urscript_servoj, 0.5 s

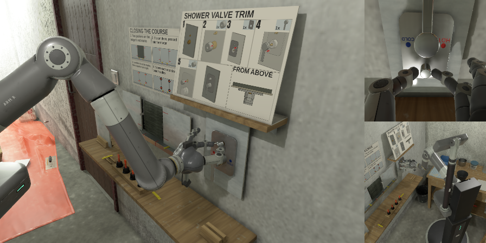R joints -26 48 -18 108 -4 -87 -39, 769 285 331, 74 67 -1, -67 74 3, 26, tips 0 -26 175, 30 96 176, 0 23 178, -30 98 175. Torso joints 805. Base. Camera 665 -517 749, -2 93 -37, 100 2 0
servoj([-0.4501, 0.8368, -0.3112, 1.8827, -0.0678, -1.5194, -0.6806])
rq_move(212)
set_thumb([0.000, -0.026, 0.175])
set_index([0.030, 0.096, 0.176])
set_middle([0.000, 0.023, 0.178])
set_ring([-0.030, 0.098, 0.175])
set_torso([0.805])
set_base([0.000, 0.000, 0.0000])

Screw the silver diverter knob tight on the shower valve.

servoj([-0.6731, 0.9184, -0.5843, 1.8854, 0.0838, -1.6251, -1.4438])
rq_move(206)
set_thumb([0.000, -0.027, 0.175])
set_index([0.030, 0.123, 0.159])
set_middle([0.000, 0.025, 0.178])
set_ring([-0.030, 0.123, 0.158])
set_base([0.000, 0.000, 0.0004])
